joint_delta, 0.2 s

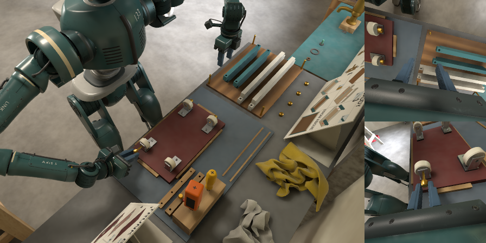R joints 46 78 -84 117 -45 40 -96, 301 -179 61, -3 84 -53, 100 4 0, 15. L joints 89 82 -83 132 93 -94 51, 321 316 196, 1 0 -100, -1 100 0, 50. Torso joints 402. Base. Camera 754 -457 963, -37 45 -81, 75 66 2

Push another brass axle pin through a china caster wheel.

R504490497509483487523494 L500501500500500500499500 B500500500
